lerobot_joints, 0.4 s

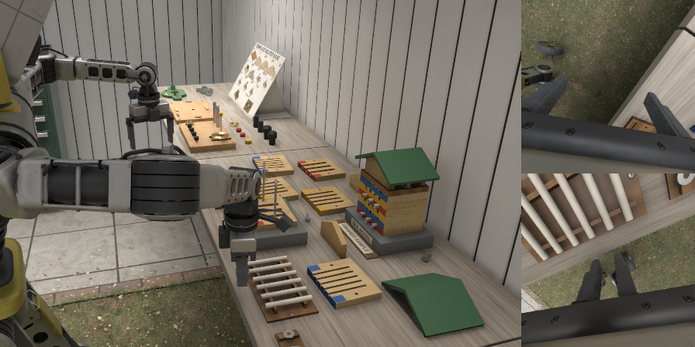R joints 106 49 -124 102 -84 66 -111, 441 -247 64, 0 0 -100, -34 -94 0, 20. L joints 107 72 -111 95 -85 85 -62, 428 412 133, 0 0 -100, 99 11 0, 110. Torso joints 437. Base. Camera 110 -1010 666, 40 82 -41, 90 -43 1
{"right_j1.pos": 105.8, "right_j2.pos": 48.9, "right_j3.pos": -124.1, "right_j4.pos": 102.5, "right_j5.pos": -84.0, "right_j6.pos": 66.2, "right_j7.pos": -110.9, "right_grip.pos": 18, "left_j1.pos": 107.2, "left_j2.pos": 72.5, "left_j3.pos": -111.0, "left_j4.pos": 95.5, "left_j5.pos": -85.3, "left_j6.pos": 85.0, "left_j7.pos": -61.9, "left_grip.pos": 100, "t1.pos": 436.5, "forward.pos": 0.0, "left.pos": 0.0, "turn_left.pos": 0.0}

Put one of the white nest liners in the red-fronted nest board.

{"right_j1.pos": 105.8, "right_j2.pos": 49.0, "right_j3.pos": -124.1, "right_j4.pos": 102.6, "right_j5.pos": -84.1, "right_j6.pos": 66.2, "right_j7.pos": -110.9, "right_grip.pos": 18, "left_j1.pos": 107.3, "left_j2.pos": 72.5, "left_j3.pos": -111.0, "left_j4.pos": 95.6, "left_j5.pos": -85.3, "left_j6.pos": 85.1, "left_j7.pos": -61.8, "left_grip.pos": 100, "t1.pos": 436.5, "forward.pos": -0.2, "left.pos": 0.0, "turn_left.pos": 10.1}
